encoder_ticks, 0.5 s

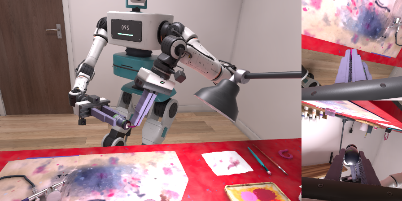R joints 39 -5 -54 58 -62 39 -98, 480 275 115, 7 100 -2, -99 7 -10, 32. L joints 22 61 -6 111 75 -91 102, 473 353 138, 35 -25 -90, 90 -19 40, 3. Torso joints 307. Camera 931 732 454, -75 -54 -38, -60 80 5
2493,1987,1434,2714,1348,2488,937,32,2303,2743,1974,3316,2897,1016,3205,3,307

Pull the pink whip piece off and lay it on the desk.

2493,1986,1434,2713,1348,2488,936,23,2298,2749,1982,3304,2902,1018,3190,0,307
